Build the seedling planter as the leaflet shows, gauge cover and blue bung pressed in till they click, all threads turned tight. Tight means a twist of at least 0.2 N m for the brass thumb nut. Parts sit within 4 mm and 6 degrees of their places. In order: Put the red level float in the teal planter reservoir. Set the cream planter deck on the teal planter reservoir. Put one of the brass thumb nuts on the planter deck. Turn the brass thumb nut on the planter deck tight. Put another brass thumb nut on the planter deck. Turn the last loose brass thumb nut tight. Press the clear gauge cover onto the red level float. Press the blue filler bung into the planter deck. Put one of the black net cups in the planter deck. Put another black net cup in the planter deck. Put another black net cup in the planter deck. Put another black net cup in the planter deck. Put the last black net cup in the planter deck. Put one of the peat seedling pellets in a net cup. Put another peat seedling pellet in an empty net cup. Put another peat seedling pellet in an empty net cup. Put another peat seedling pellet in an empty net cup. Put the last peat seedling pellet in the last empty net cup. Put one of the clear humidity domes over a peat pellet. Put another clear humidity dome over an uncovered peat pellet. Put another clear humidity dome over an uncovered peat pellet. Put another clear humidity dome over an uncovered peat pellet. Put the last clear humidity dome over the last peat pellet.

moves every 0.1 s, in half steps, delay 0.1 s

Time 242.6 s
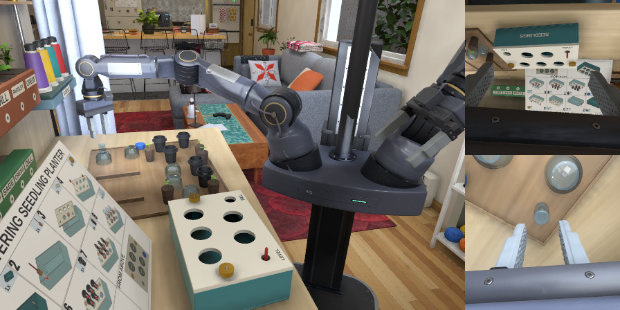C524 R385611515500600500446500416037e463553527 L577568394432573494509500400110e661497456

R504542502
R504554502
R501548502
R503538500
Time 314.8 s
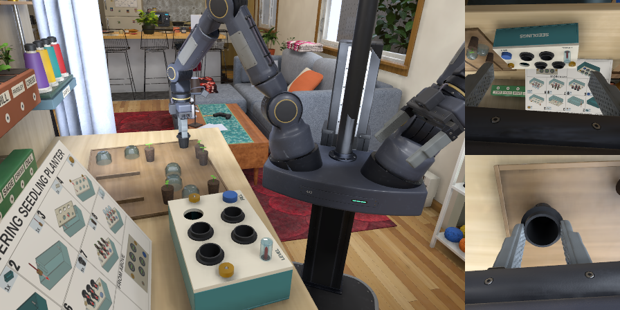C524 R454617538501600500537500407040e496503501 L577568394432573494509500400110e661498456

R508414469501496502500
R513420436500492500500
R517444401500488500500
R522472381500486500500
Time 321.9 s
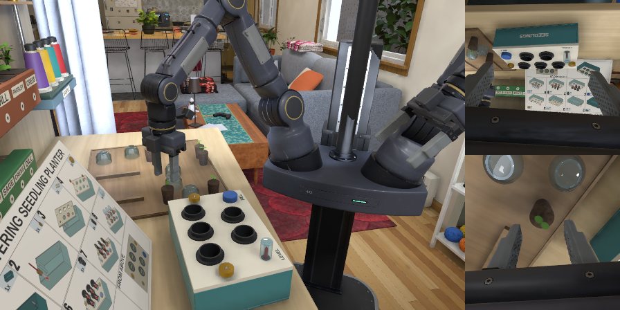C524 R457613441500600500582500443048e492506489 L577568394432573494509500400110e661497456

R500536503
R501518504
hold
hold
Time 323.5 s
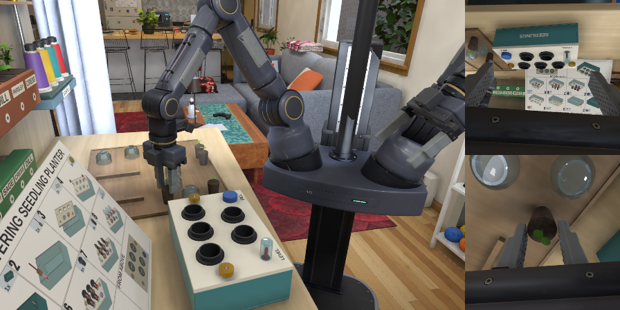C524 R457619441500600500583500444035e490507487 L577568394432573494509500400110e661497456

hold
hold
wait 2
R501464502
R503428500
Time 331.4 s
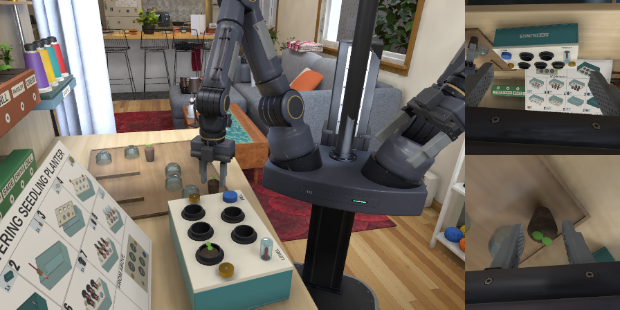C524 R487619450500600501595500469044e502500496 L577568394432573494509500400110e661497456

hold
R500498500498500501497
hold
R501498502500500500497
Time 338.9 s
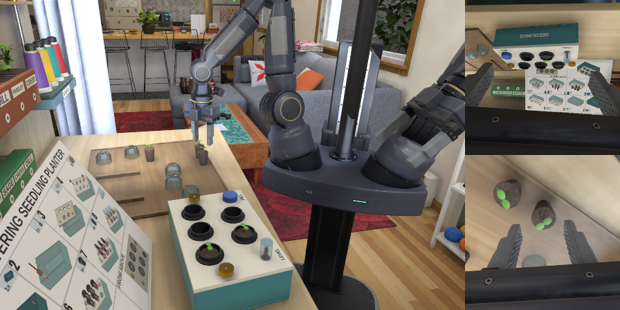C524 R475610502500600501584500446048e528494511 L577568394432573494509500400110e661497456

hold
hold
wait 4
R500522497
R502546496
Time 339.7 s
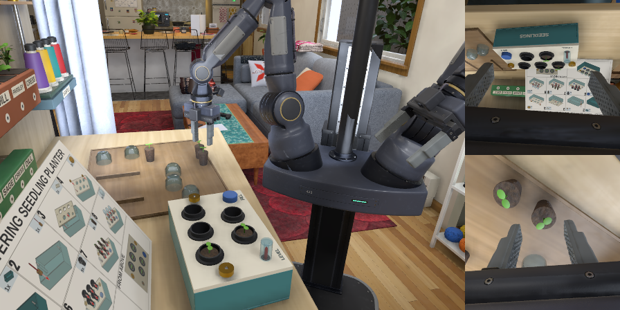C524 R475611502500600500584500446048e527494511 L577568394432573494509500400110e661497456

R502548496
R500534500
R501518502
hold
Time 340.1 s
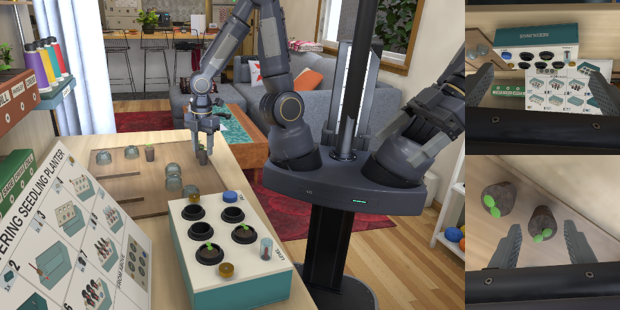C524 R475619501500600500584500446048e519495508 L577568394432573494509500400110e661497456

hold
R500498500500500500497
hold
R500500500500500500496
R501500502
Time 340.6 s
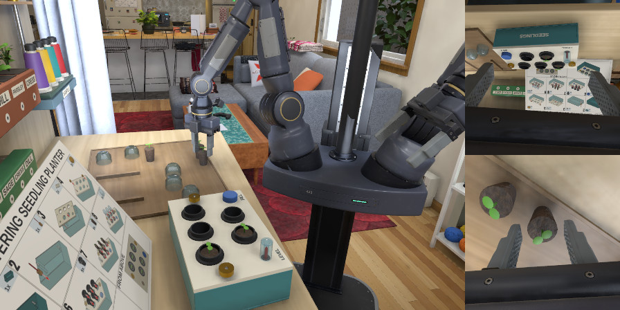C524 R475619501500600500584500446048e518495507 L577568394432573494509500400110e661497456

R501500502500500500497
hold
R501498502500500500497
hold
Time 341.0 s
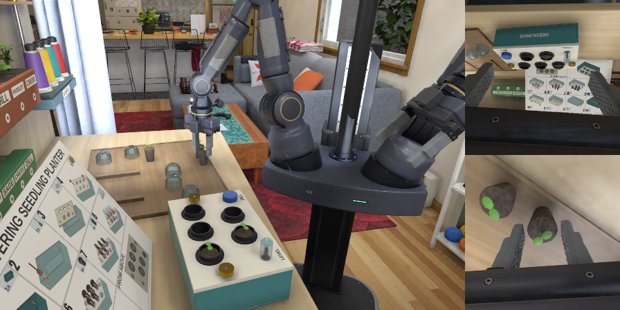C524 R475620501500600501584500446039e518495507 L577568394432573494509500400110e661497456

R500498500500500500497
R500500500
R500500500500500500497
hold
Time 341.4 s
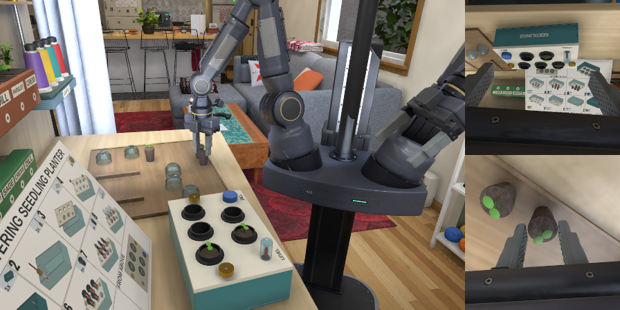C524 R475619501500600501584500446034e518495507 L577568394432573494509500400110e661497456

R501500502500500500497
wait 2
R503500500500500500496
R502494499500500500509
R502466493
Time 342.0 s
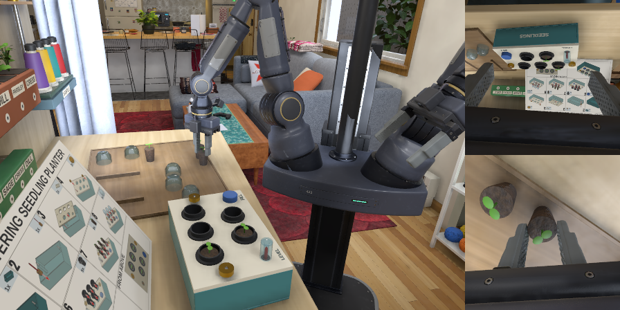C524 R476619501500600501584500446033e518495507 L577568394432573494509500400110e661497456

R502438480
R504432444
R507448404500498500500e526500512
R508462374500496500500
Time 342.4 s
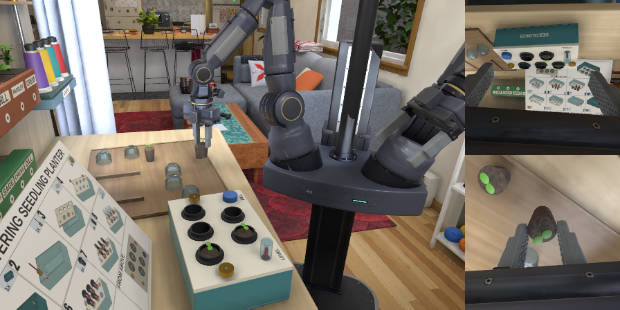C524 R476608493500600501584500446033e527495512 L577568394432573494509500400110e661497456

R510472367
R510476365497498500500
R512478363497498500500
R510478365499496498500
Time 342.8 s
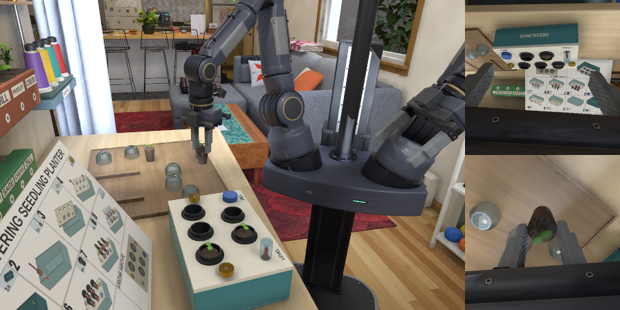C524 R479602463499600501586501448033e519496510 L577568394432573494509500400110e661498456

R509476363
R511476362497498500500
R511476362497498500500
R512476363497496500500
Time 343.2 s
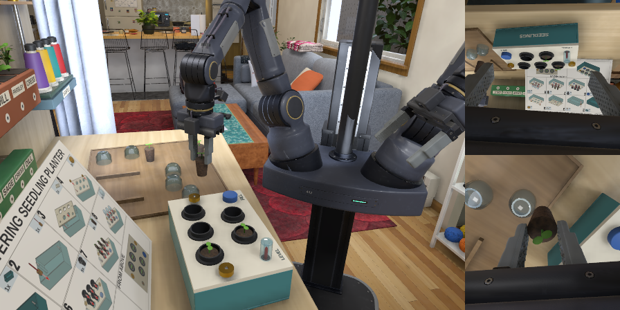C524 R481597434500600501587500450033e504499498 L577568394432573494509500400110e661498456

R510476367
R510476367
R510476365500498500500
R510476367500496500500
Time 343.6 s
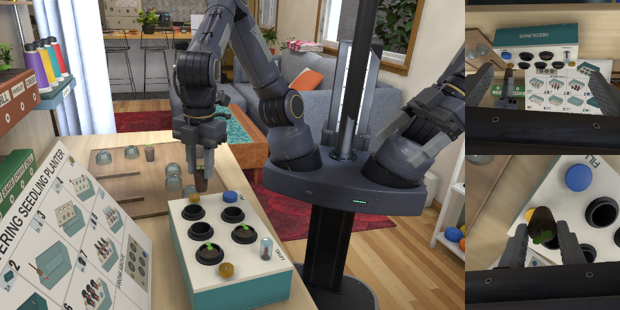C524 R483593410500600501587500451033e495504484 L577568394432573494509500400110e661498456

R511478375
R509488400498498501500
R505500432e492534441
R501504467
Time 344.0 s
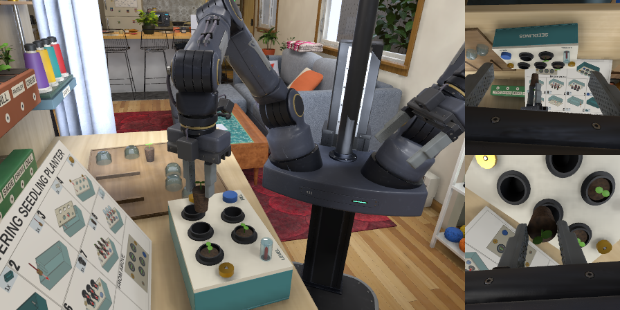C524 R485590386500600502588501453033e491513463 L577568393432573494509500400110e661498456

hold
hold
hold
R501498502
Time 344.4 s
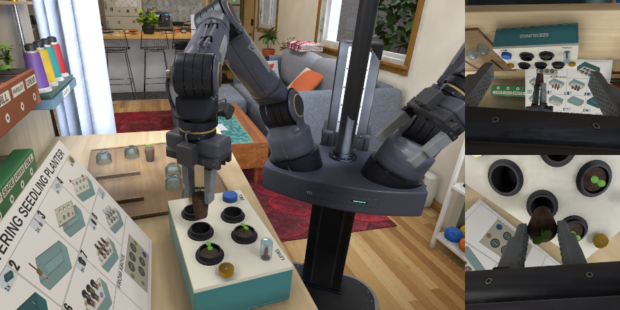C524 R485590383500600501588500453033e490516460 L577568394432573494509500400110e661498456

hold
hold
hold
R500496503
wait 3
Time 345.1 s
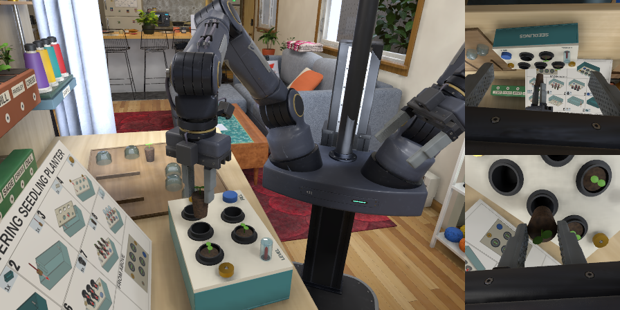C524 R485590383500600501588500453033e490516460 L577568394432573494509500400110e661498456

R501520502
R501540502
R500552503
R500552503
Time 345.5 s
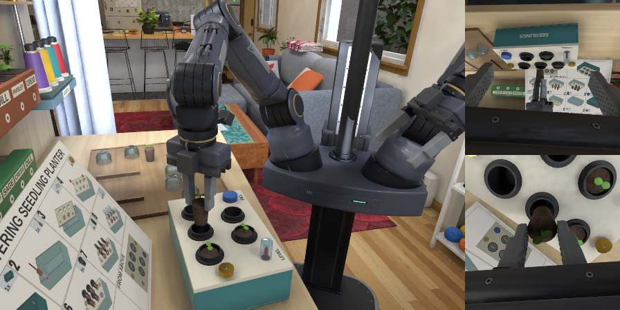C524 R485597383500600501588500453033e489517458 L577568393432573494509500400110e661498456

R501548502
R501540502
R501528502
R501522502498500501511
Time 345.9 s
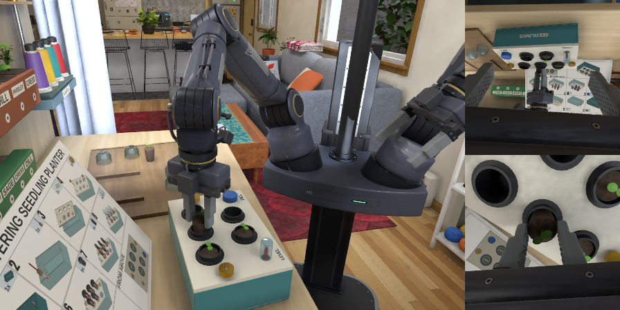C524 R485606383500600501588500453033e488519456 L577568393432573494509500400110e661498456

R501512502
R500504503500500500500
R500498503
hold
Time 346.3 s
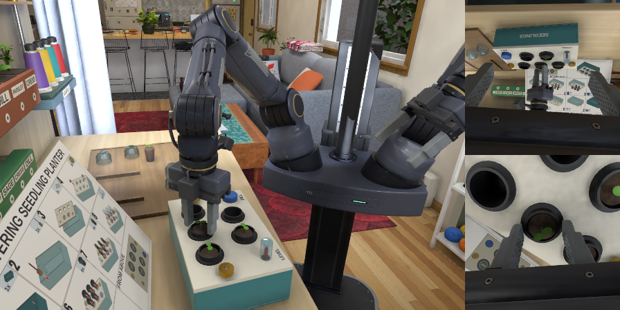C524 R485607383500600501588501453044e488520456 L577568394432573494509500400110e661498456

hold
R499468508
R498442523500500500504
R497448564500506500500
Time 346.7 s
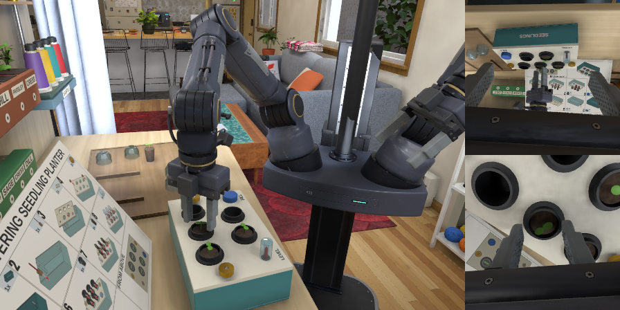C524 R485602385500600501588501453044e489517459 L577568393432573494509500400110e661498456

R493476606500512500500
R487498630500516500500
R487508632499516498500
R487512635500516500500
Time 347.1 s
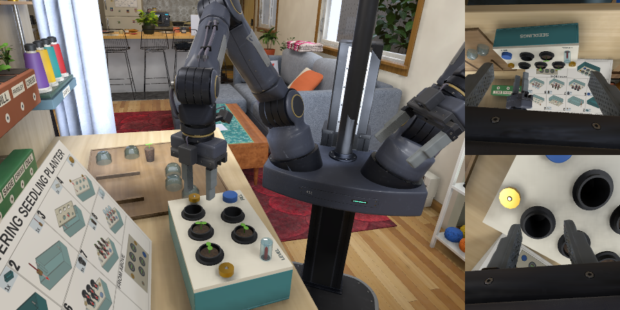C524 R482599405500600500584500446048e491509473 L577568394432573494509500400110e661498456

R490512633500514500500
R490510630502514499500
R490510633502514499500
R490510633500516500500
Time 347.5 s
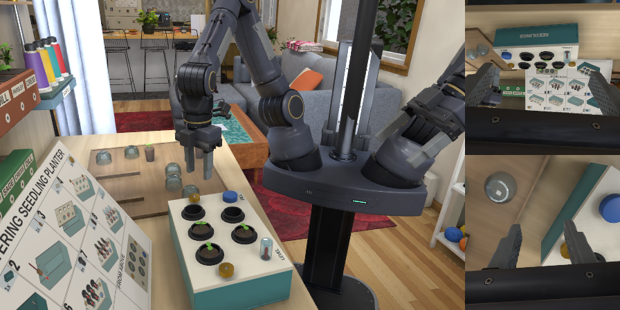C524 R479602436500600500577500436048e503500497 L577568394432573494509500400110e661498456

R490512633500516500500
R488512634503514500500
R487512632503514500500
R488510634500516500500
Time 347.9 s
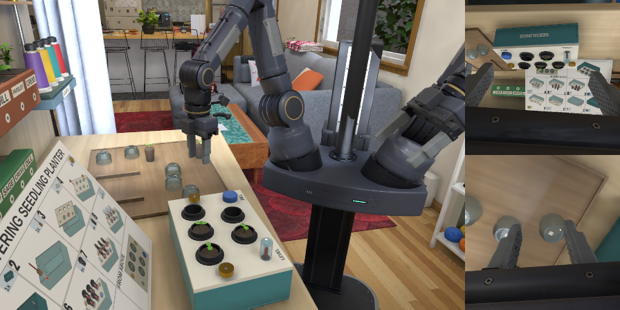C524 R477605460500600500571500429048e513497506 L577568394432573494509500400110e661498456

R490510635500516500500
R489512631501514502500e544492502
R487512632503514500500
R487512632503516500500
